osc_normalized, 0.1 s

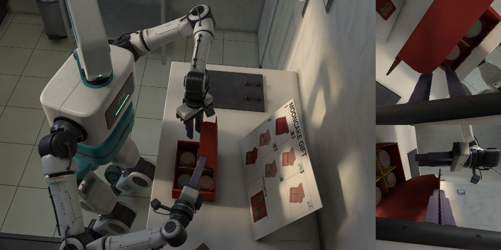R 471 -89 213, -1 100 -3, 14 3 99, 2. L 392 68 138, 4 0 -100, -46 -89 -2, 30. Base. Camera 613 -734 1256, -18 58 -79, 94 34 4

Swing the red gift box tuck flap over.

[0.010, 0.002, 0.012, -0.014, 0.065, 0.000, 0.50, -0.011, 0.084, 0.026, 0.009, -0.002, -0.111, 0.53, 0.000, 0.000, 0.000]
